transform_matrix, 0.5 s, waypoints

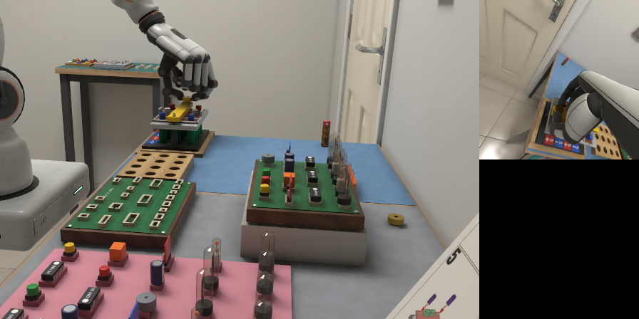R 375 356 88, 0 0 -100, 99 -16 0, 8, tips 24 45 154, 25 87 156, 9 62 104, -14 57 93, -30 56 84. Base. Camera 609 -862 338, -8 95 -31, 100 9 4
matrix: 0.162 0.987 0.001 0.375 0.987 -0.162 0.003 0.356 0.003 0.001 -1.000 0.088; gripper: 0.008; thumb: 0.024 0.045 0.154; index: 0.025 0.087 0.156; middle: 0.009 0.062 0.104; ring: -0.014 0.057 0.093; little: -0.030 0.056 0.084
base: 0.000 0.000 0.000

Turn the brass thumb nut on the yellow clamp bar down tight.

matrix: 0.903 0.430 0.003 0.374 0.430 -0.903 -0.002 0.357 0.002 0.003 -1.000 0.088; gripper: 0.000; thumb: 0.025 0.054 0.151; index: 0.026 0.079 0.153; middle: 0.009 0.062 0.095; ring: -0.014 0.057 0.085; little: -0.030 0.058 0.076
